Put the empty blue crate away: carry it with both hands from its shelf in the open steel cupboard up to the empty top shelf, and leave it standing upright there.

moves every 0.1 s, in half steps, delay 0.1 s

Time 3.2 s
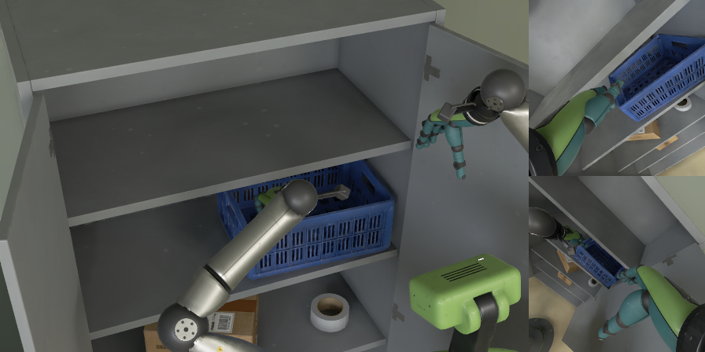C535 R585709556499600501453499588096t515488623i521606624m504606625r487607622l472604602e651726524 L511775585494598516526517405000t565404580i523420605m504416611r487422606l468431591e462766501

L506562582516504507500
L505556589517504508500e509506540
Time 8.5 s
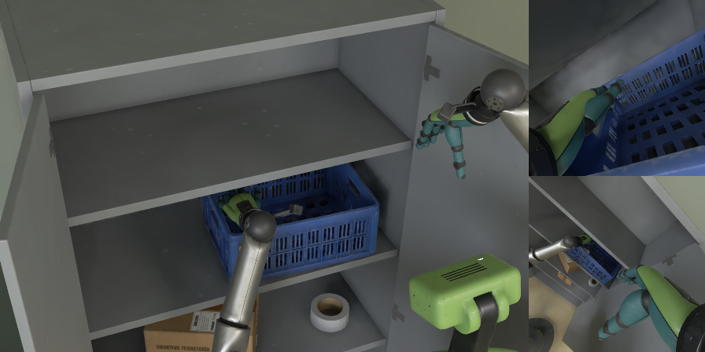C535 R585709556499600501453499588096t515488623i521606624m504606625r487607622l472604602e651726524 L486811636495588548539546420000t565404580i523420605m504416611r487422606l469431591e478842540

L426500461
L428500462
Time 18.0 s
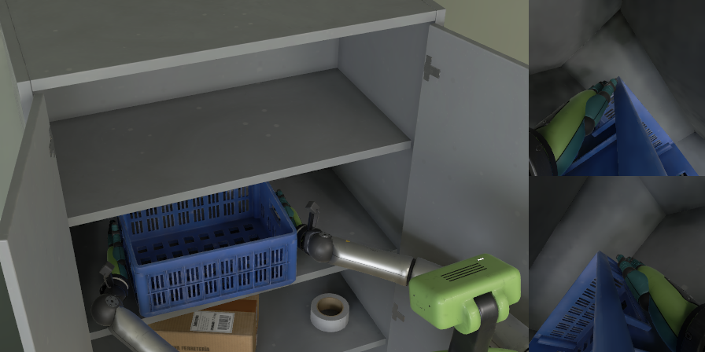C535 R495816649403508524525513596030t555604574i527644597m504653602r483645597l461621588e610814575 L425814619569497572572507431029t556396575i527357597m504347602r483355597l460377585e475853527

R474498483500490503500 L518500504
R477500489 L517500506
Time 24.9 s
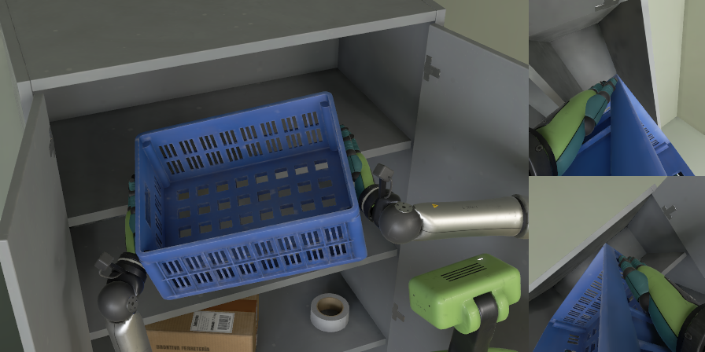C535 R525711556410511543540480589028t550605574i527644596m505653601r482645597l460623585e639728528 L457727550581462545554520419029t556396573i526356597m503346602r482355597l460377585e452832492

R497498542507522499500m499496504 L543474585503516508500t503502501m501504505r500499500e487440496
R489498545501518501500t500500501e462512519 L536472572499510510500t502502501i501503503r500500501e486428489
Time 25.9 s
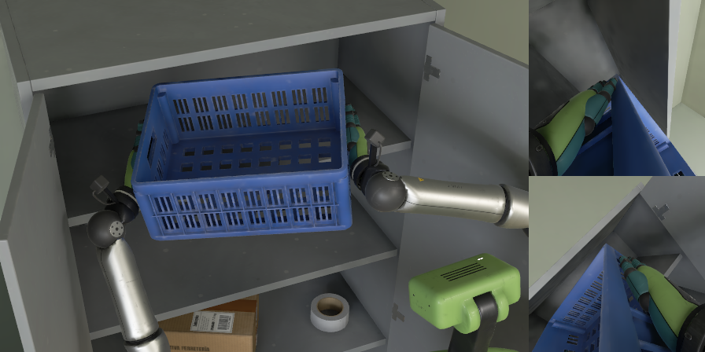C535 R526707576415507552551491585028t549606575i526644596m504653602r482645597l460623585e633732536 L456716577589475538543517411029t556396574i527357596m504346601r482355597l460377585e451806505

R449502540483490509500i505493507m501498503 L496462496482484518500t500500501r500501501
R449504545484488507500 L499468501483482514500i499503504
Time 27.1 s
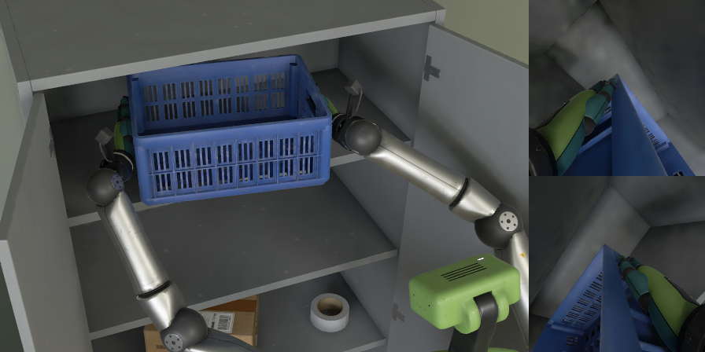C535 R512719625404506528529515595028t554604574i528642598m504652604r482645597l460623585e619753558 L444718606577494563563505423029t554396574i528357597m506347602r482355597l460377585e459791521

R487528550501494496500t502499500i502495505m500500498 L536520544500492506500
R487526538500496497500i502496504m500500498 L534522537499494504500i498503504m498505505
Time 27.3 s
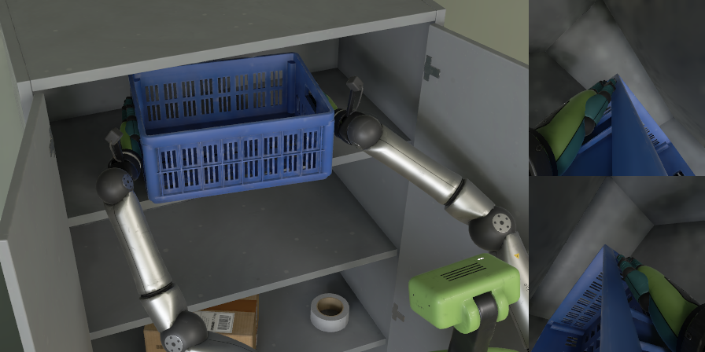C535 R513722633403506524525514596028t555604574i528642598m504652605r482645597l460623585e618758561 L446721612575494566566506425028t553395574i528357597m505347602r482355597l460377585e459794522

R485526527500498497500m500501497 L531522531499496504500m498505505
R482526516503498497500m499502495 L528522523499498504500
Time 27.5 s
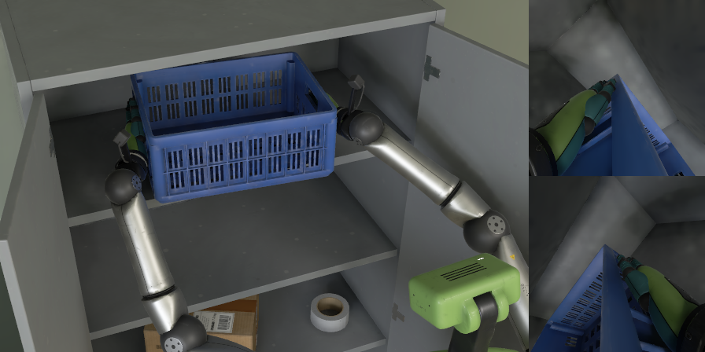C535 R513724639402506521522514597028t554604574i528642598m504652605r482645597l460623585e616761563 L447723615572494569569506428028t553395574i527357597m505347602r482355597l460377585e458797522

R482526504t501500500i502497503m499503494 L527520515i498502503
R482522499501502496500m500504493 L527518513e496508493
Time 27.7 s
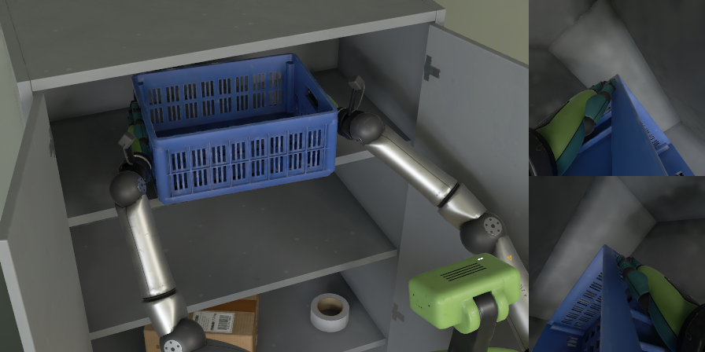C535 R513727642402505519520514597028t554604574i528642598m504653603r482645597l460623585e615764564 L448726617571494570570506429028t553395574i527357598m505347602r482355597l460377585e458799521

R482514493t499500500i501497503m500501499 L524510510497502506500t502501501i499502502m498504505
R479512493t497501500m501498504 Lm496504505
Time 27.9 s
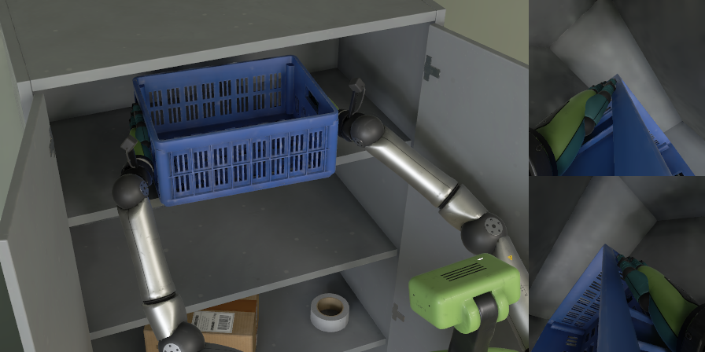C535 R514729643402506519519514597030t555604574i529643598m504654599r482645597l460623585e616765565 L448728618571494570570507429029t554396574i527357597m506347602r482355597l460377585e457800520

Rt495501500m500497504 Li498503503
Ri498497504m500499502 Lt499500500i498501501m496504504
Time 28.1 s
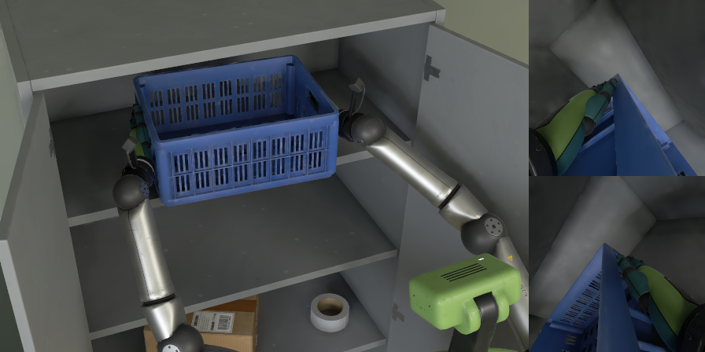C535 R514729642402507518519514597029t554604574i530643597m504654600r482645597l460623585e616765565 L448728618571495570571507430029t555396574i527357598m506347603r482355597l460377585e457800520

R483508497t496501501 L516504510m496503503
R500510506501510499500t498500501i497497504 L504504507t499500500
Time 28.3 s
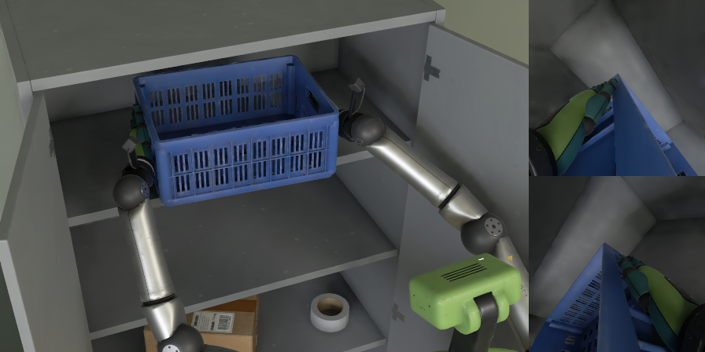C535 R514729642402507518519514597028t552605574i530643597m504653602r482645597l460623585e616765565 L448728618571495571571507430028t555396574i527357598m505347603r482355597l460377585e457800520

R520508517501516499500 L490502501i498501500
R534502531501524499500t502500501i497498503 L480500497
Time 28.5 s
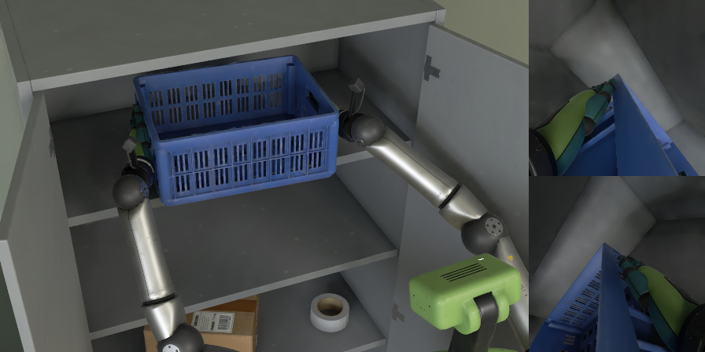C535 R514730643402508520520513597028t551605574i529643598m504654602r482645597l460623585e617765566 L448728618571496570570508429028t553396574i527358598m503348603r482355597l460377585e457800520

R544496538503530497500t503500500i499501499 L475498494499504499500t501500500i499499497m501500499
R541494532501530496500t505499500i500502497 L477496494t502500500i501497496m502497497
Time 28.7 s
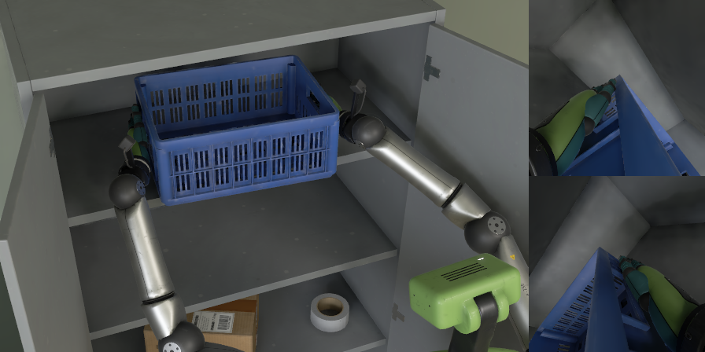C535 R518730646404508527528513595027t551605575i527641600m504654602r482645597l460623585e618764566 L446729618572496570570507429026t554396574i525360602m501350606r482355597l460377585e457799520

R537492522501526496500 L487492487500504500500i502497496m503497497
R534482506500524494500i501503496e501474482 L497482452499504499500m502498498
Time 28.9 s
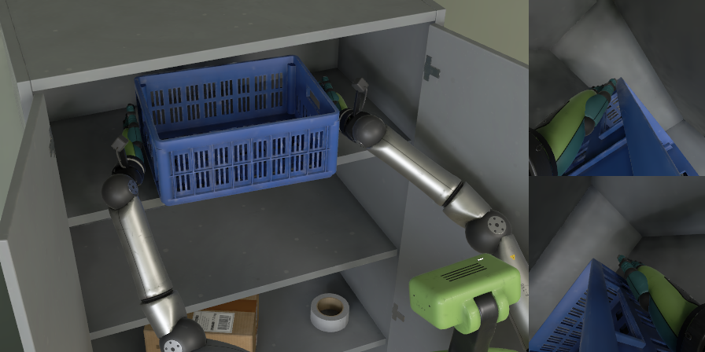C535 R522730650408509538538512592027t554605575i526641601m504654602r482645597l460623585e618763565 L444728617573496569569507428026t555396574i525360602m503349604r482355597l460377585e458798521

R532472487499522493500t501499500 L502470415496504499500i501497496
R531466474499520493500t501500500 L504462394496504499500t501501500
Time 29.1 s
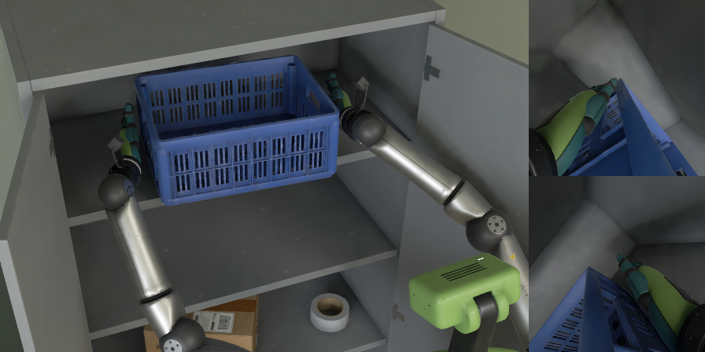C535 R526728652412511545547511588028t555604575i526640601m504654602r482645597l460623585e618760563 L443727613574496567568506426027t556396574i526360601m504347603r482355597l460377585e457797520

R532468476497518494500t500500499i500503497 L505462398497506500500
R534468477497518494500t500501500i500503496 L507462402497508500500t500500501
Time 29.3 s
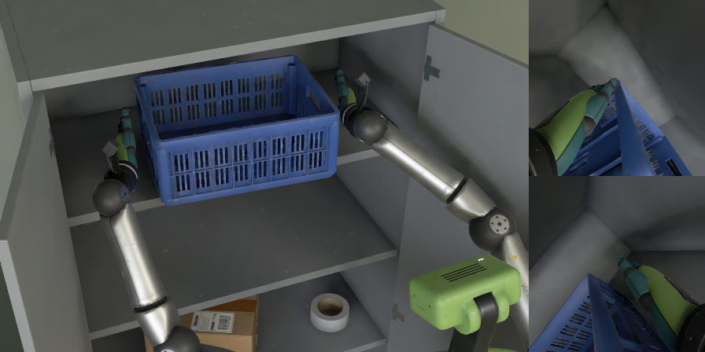C535 R529725650415513550552510585028t555604575i527641600m504654602r482645597l460623585e618757561 L444723604574497567567505426027t556396574i526360601m504347602r482355597l460377585e455797514

R534466472497520492500 L507460400496508499500
R531468469497520492500i500502498 L509458400496510499500
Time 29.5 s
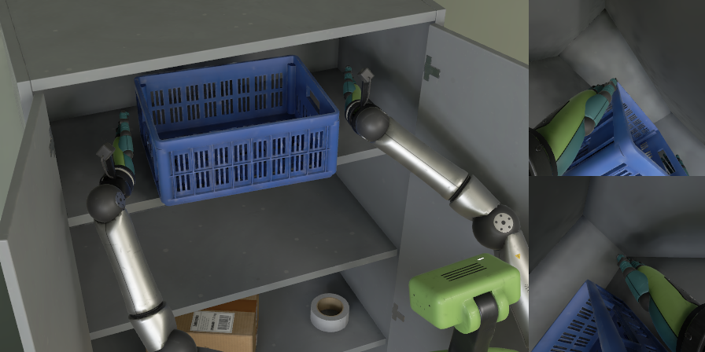C535 R534721647420515557559510580029t556604574i527643598m504653602r482645597l460623585e619754558 L445718591576497565565504424028t556397574i526360601m505347602r482355597l460377585e454796510

R528468469499518493500t501500500i500500499 L515458405496512499500e498470476
R530468467500518494500 L524456408499518499500
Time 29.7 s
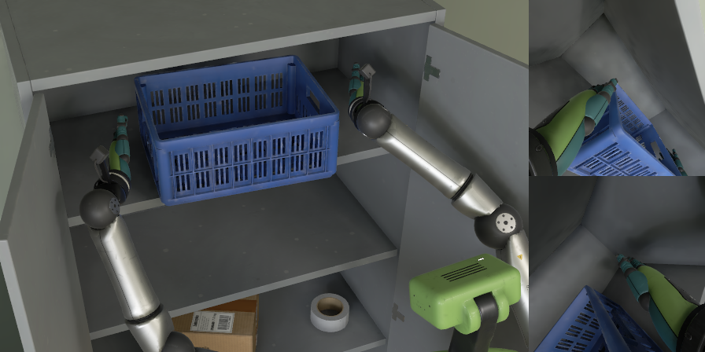C535 R537718644424518562564509576029t556604574i527643597m504653602r482645597l460623585e619751556 L445715583577498563563502423028t556396575i526360601m505347602r482355597l460377585e454793508

R531468463500520494500 L531456409499522499500
R530468462497520494500t497501500 L545460418499528499500
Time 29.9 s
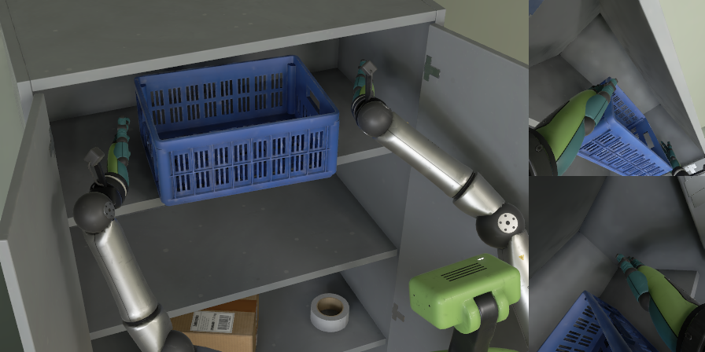C535 R541714640430520568570507571030t557604574i527643597m504653602r482645597l460623585e619748553 L448709570582498558558501418028t556396575i526360601m505347602r482355597l460377585e454790505

R525470457499518496500 L558466428499532499500
R522474452501516496500 L568480440500536500500
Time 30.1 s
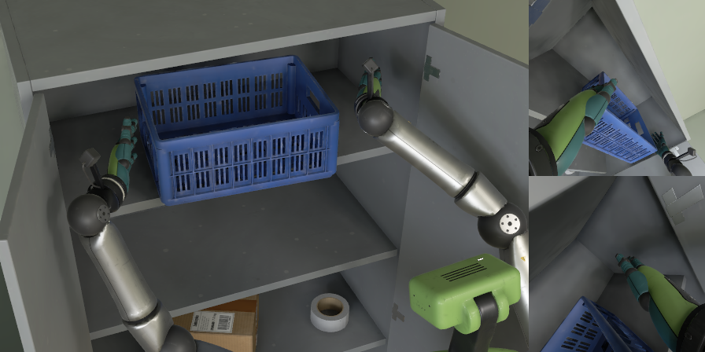C535 R544711636435522573576506565030t557604574i527643596m504653602r482645597l460623585e618746550 L453705560587497550550500413028t556396575i526360601m505347602r482355597l460377585e455786505

R518480450501514496500e507474470 L576496457500538500500
R513486448501512499500t501499500e510474470 L583516478501538499500
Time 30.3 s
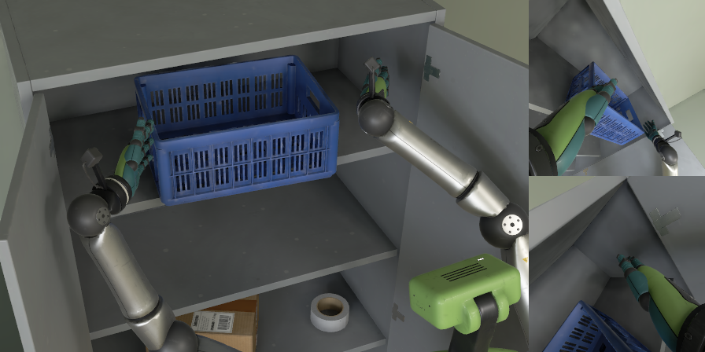C535 R547708631440522577580505560029t554605574i527643596m504653602r482645597l460623585e619743547 L460702553593497538538499407028t556396575i526360601m505347602r482355597l460377585e456784506

R508490443503510500500e517482483 L588534491503536500500e489552506
R510494445503506500500e523486491 L588550505501534501500e486564500
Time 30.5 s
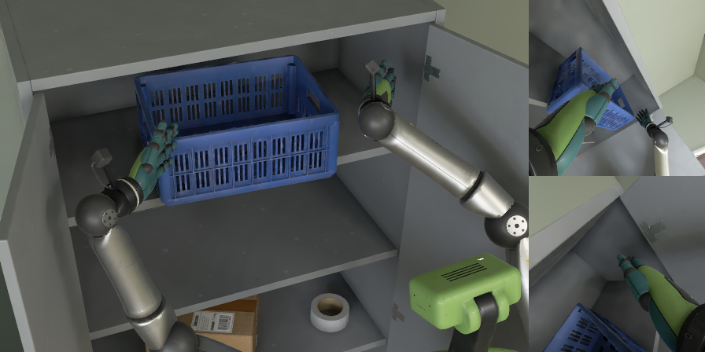C535 R549706625444522580582504556029t554605574i527643596m504653602r482645597l460623585e620740544 L470703549597496525525500403028t556396575i526360601m505347602r482355597l460377585e455787508

R508498443501504501500 L588562514500532503500
R508498443501504501500 L582568519500526503500
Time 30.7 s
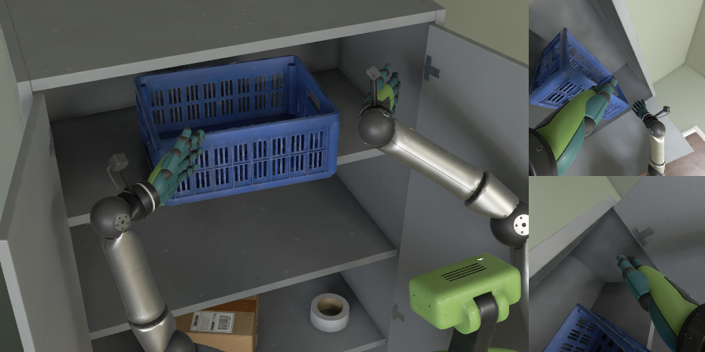C535 R550706619446521582584503554029t555604574i527643596m504653602r482645597l460623585e623739543 L479708549599497512512500401028t556396575i526360601m505347602r482355597l460377585e453793507

R507500445 L575572524500522503500
R505500446501502501500 L569576527500520503500
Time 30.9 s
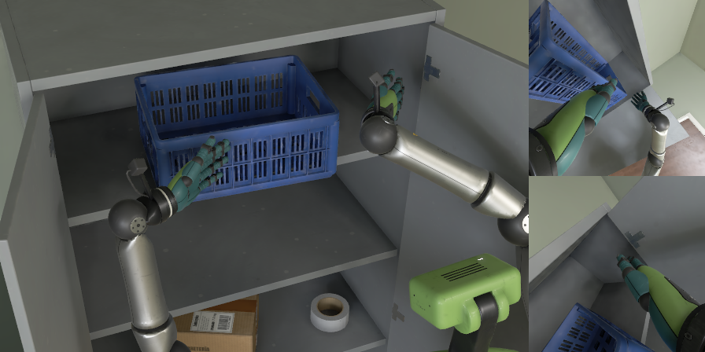C535 R551706613448520583585504553030t555604574i527643596m504653602r482645597l460623585e625737541 L489716550600498502502500400028t556396575i526360601m505347602r482355597l460377585e452801507

R504500456501502501500 L560568525499516504500
R501500473 L535542515499510504500
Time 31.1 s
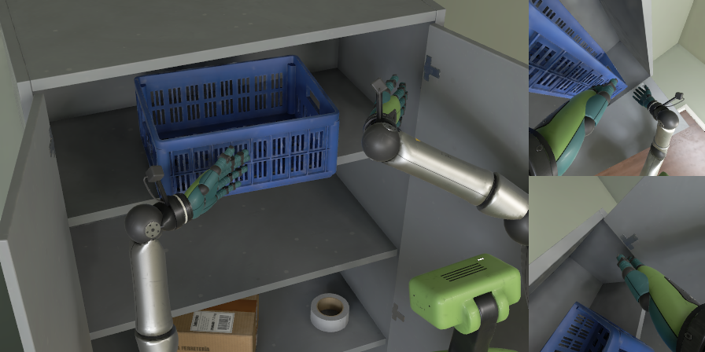C535 R551706608448520583585504552030t555604574i527643596m504653602r482645597l460623585e628735540 L494721552600498496496500400028t556396575i526360601m505347602r482355597l460377585e452807505

L510514504
hold
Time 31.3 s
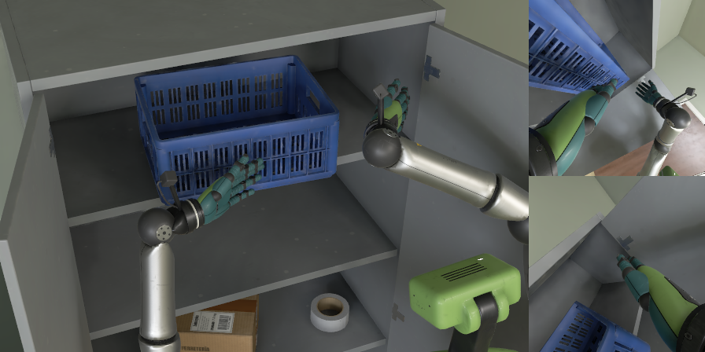C535 R552706604449519584586504552030t555604574i527643596m504653602r482645597l460623585e629735539 L500729554600500490490500400028t556396575i526360601m505347602r482355597l460377585e451810505

hold
hold
L499500504
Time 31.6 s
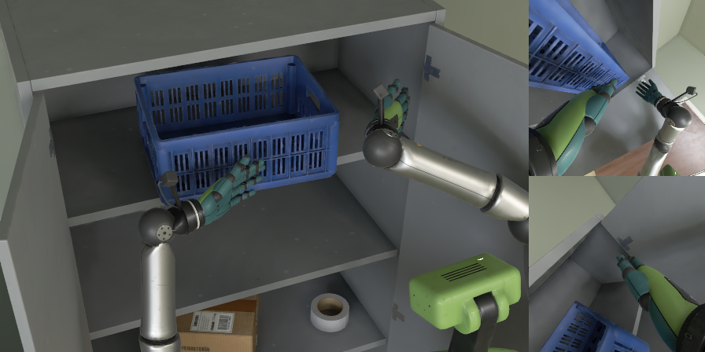C535 R552706604449519584585504552030t555604574i527643596m504653602r482645597l460623585e629735539 L500729554600500490490500400028t556396575i526360601m505347602r482355597l460377585e451810505

L492500525
L483500545
